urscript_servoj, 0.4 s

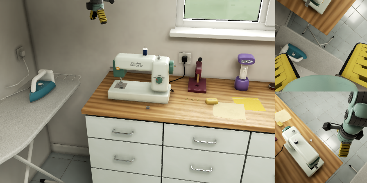R joints -44 14 -33 12 -44 -36 84, 267 422 495, 0 0 -100, 0 -100 0, 87. Torso joints 1129. Camera -423 -1009 866, 49 74 -46, 83 -55 -1
servoj([-0.7604, 0.2524, -0.5730, 0.2040, -0.7663, -0.6229, 1.4724])
rq_move(1)
set_torso([1.129])

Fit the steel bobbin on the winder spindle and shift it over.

servoj([-0.8013, 0.2198, -0.5618, 0.2376, -0.8528, -0.6237, 1.3456])
rq_move(117)
